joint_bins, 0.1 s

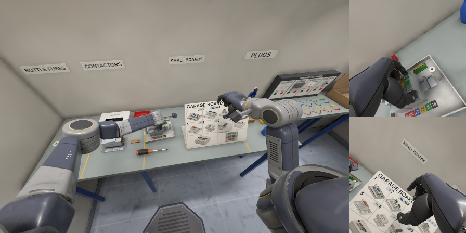R joints 71 40 -48 126 46 -84 4, 463 -286 347, 38 5 -92, 91 14 38, 40, tips 15 9 124, 15 84 125, 6 44 74, -10 41 66, -22 40 59. L joints 5 72 -107 54 42 -51 82, 632 12 75, 3 -2 -100, -99 -10 -3, 26, tips 14 -19 123, 15 -74 125, 7 -45 62, -10 -43 56, -22 -42 51. Torso joints 686. Base. Camera 104 -13 727, 67 -10 -74, -15 -99 0

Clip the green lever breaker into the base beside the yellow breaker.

128 128 128 129 128 128 128 106 128 128 128 128 128 128 128 128 128 128 128 128 128 128 128 129 131 130 131 130 125 126 29 128 128 128 128 128 128 128 128 128 128 128 128 128 128 128 128 128 128 128
